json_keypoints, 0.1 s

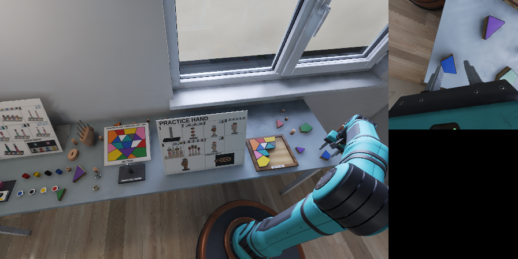R 233 -543 53, 1 1 -100, 95 30 1, 50. Camera 140 298 898, 51 -26 -82, -45 -89 1
{"arm": {"points": [231.5, -543.6, 172.7, 198.9, -553.1, 52.3, 266.1, -532.1, 53.0]}}

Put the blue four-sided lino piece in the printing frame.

{"arm": {"points": [222.1, -555.8, 169.3, 187.7, -565.1, 49.5, 255.4, -545.9, 49.2]}}
